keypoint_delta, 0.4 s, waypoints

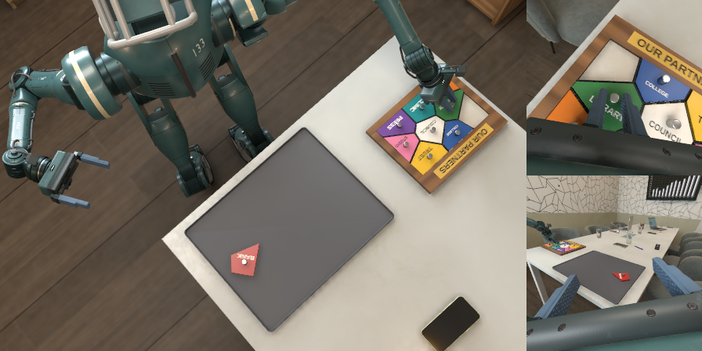R -520 1246 367, 96 7 -27, -24 -28 -93, 110. L 433 1483 659, 56 78 -28, -45 1 -89, 22. Base. Camera 2271, -8 95 29, 100 8 0

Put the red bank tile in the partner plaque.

R500500500 L490469493495501491503501507 B500500500
